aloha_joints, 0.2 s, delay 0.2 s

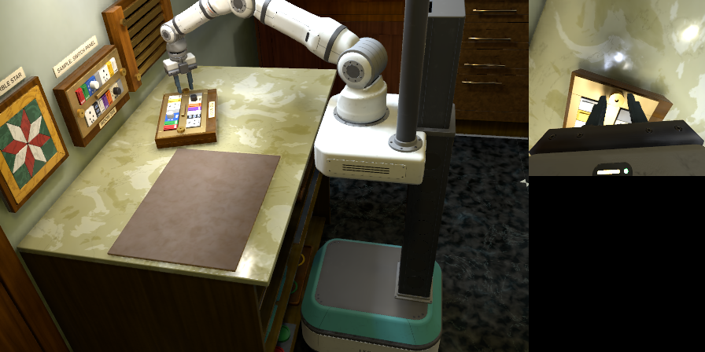R joints 18 64 56 0 60 -151, 741 -224 70, 0 -1 -100, -73 -68 0, 36. Torso joints 580. Base. Camera -88 1347 940, 27 -75 -60, -96 -26 -9
[0.316, 1.113, 0.972, -0.006, 1.054, -2.633, 0.32, 0.580, 0.000, 0.000, 0.000]

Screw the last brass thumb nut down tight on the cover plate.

[0.316, 1.111, 0.981, -0.006, 1.045, -2.947, 0.00, 0.580, 0.000, 0.000, 0.000]
